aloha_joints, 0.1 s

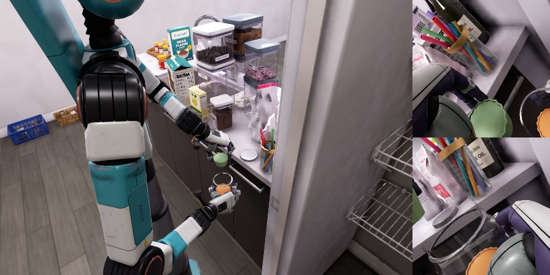R joints -13 24 -47 84 -138 -22 -131, 290 21 901, 27 91 -30, 96 -28 0, 79, tips 14 3 123, 20 101 120, 3 93 123, -13 95 120, -28 92 103. L joints 24 41 -77 131 -5 -87 71, 308 74 1016, 2 8 -100, -99 15 -1, 54, tips 15 -11 122, 24 -80 123, 6 -80 123, -8 -29 66, -17 -31 58. Torso joints 661. Camera 73 -610 1650, 21 78 -59, 94 -32 -9
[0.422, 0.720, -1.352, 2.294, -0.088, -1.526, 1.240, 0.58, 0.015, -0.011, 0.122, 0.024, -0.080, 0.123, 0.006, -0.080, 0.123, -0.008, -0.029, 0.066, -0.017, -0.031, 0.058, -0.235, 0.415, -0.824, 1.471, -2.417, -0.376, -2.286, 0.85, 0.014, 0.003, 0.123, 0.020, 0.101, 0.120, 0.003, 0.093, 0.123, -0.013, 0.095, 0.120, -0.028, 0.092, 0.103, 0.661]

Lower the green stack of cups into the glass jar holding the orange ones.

[0.415, 0.607, -1.400, 2.267, -0.138, -1.590, 1.224, 0.42, 0.015, -0.018, 0.121, 0.024, -0.073, 0.123, 0.006, -0.075, 0.122, -0.008, -0.029, 0.064, -0.016, -0.031, 0.060, -0.237, 0.415, -0.822, 1.472, -2.417, -0.375, -2.288, 0.68, 0.017, 0.049, 0.112, 0.021, 0.086, 0.123, 0.003, 0.077, 0.122, -0.012, 0.087, 0.121, -0.028, 0.092, 0.103, 0.661]
